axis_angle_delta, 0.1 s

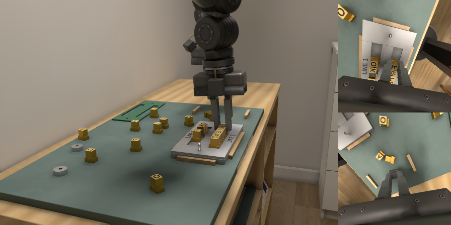R 474 -189 90, -3 0 -100, 98 -20 -2, 15. L 385 -1 54, -9 0 -100, -99 -7 9, 15. Base. Camera 165 732 307, 42 -86 -28, -90 -43 -3

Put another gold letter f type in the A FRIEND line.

right position: 0.0 0.0 0.0; gripper: 0.0
left position: -0.1 0.1 -0.1; rotation: 0.05 -1.00 -0.02 4.0; gripper: 0.0
base: 0.0 0.0 0.0
